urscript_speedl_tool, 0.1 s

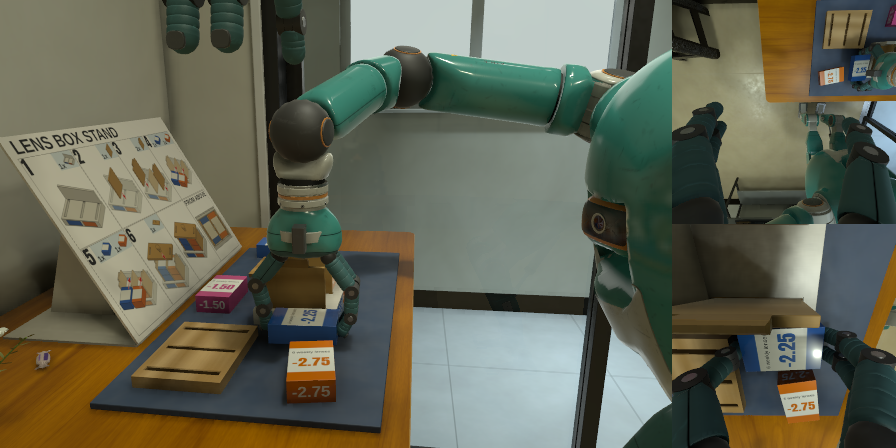R -40 284 608, 0 100 0, 100 0 -9, 80, tips 0 -51 145, 12 46 147, -12 46 147. L -47 -31 341, 0 100 0, 21 0 98, 126, tips 0 75 145, 12 -74 147, -12 -74 147. Base. Camera 1070, 0 25 97, 100 1 0

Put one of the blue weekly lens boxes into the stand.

speedl(in_tool([-0.001, -0.001, -0.213, 0.00, 0.00, 0.00]), a=5) # right
rq_move(123) # right
set_thumb([0.000, 0.000, 0.000]) # right
set_index([0.000, 0.000, 0.000]) # right
set_middle([0.000, 0.000, 0.000]) # right
speedl(in_tool([0.000, 0.000, 0.000, 0.00, 0.00, 0.00]), a=5) # left
rq_move(0) # left
set_thumb([0.000, 0.000, 0.000]) # left
set_index([0.000, 0.000, 0.000]) # left
set_middle([0.000, 0.000, 0.000]) # left
set_base([0.000, 0.000, 0.00])
